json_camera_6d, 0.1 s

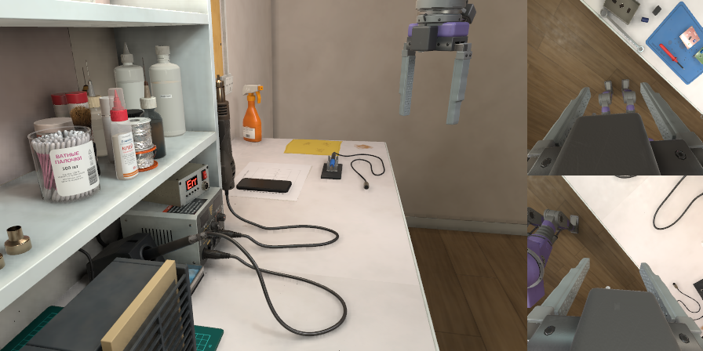R 271 -105 661, 2 94 34, -54 -27 80, 80. L 222 146 84, 2 94 34, -54 -27 80, 80. Camera 1169, -2 -94 -34
{"right": {"position": [0.271, -0.105, 0.661], "rotation": [-0.841, 0.202, -0.502, -0.541, -0.275, 0.795], "gripper": 0.080}, "left": {"position": [0.222, 0.146, 0.084], "rotation": [-0.841, 0.202, -0.502, -0.541, -0.275, 0.795], "gripper": 0.080}}

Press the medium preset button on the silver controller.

{"right": {"position": [0.271, -0.105, 0.661], "rotation": [-0.841, 0.202, -0.502, -0.541, -0.275, 0.795], "gripper": 0.040}, "left": {"position": [0.222, 0.146, 0.084], "rotation": [-0.841, 0.202, -0.502, -0.541, -0.275, 0.795], "gripper": 0.080}}
